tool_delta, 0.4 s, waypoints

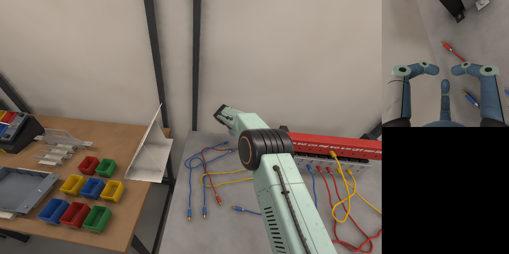R 301 623 639, 60 77 24, -71 64 -28, 26, tips 0 -22 132, 18 10 132, -18 10 132. Base. Camera 1565, 0 66 75, 100 0 0

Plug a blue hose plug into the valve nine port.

R466568430499498497502t500500501i500500501m499500501 B500500500
